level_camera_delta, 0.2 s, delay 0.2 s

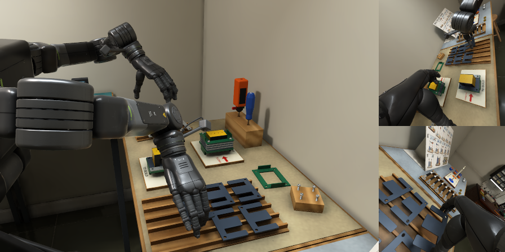R 9 457 515, 4 100 -8, 46 -8 -88, 91, tips 16 -25 117, 21 81 126, 4 81 126, -13 117 116, -29 114 95. L -118 316 890, 7 100 -2, -85 7 51, 96, tips 15 21 119, 22 -113 120, 4 -99 125, -13 -114 118, -28 -111 98. Base. Camera 529, 0 42 91, 100 0 0

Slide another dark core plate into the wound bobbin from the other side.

R488460548501463501485t499503501i500490499m500493499r500501500l500500500 L500500500t500500500m500499500r500500500l500499501 B500500500
